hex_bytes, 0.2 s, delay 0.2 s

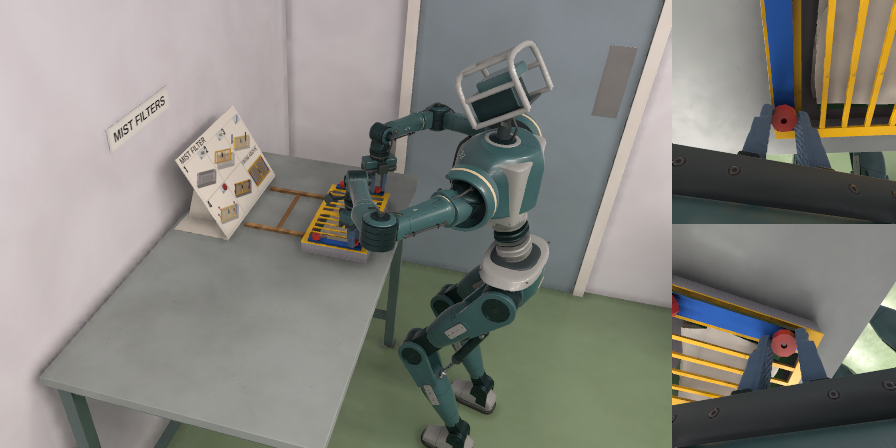R 164 1106 1814, 0 100 1, 96 0 29, 26. L 77 1103 1501, 0 100 -1, 53 1 85, 25. Base. Camera 1171, 1 57 82, 100 -2 0

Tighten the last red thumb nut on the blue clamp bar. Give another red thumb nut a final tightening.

800800800800800800DAD8048017F7804800D65DB3800800800
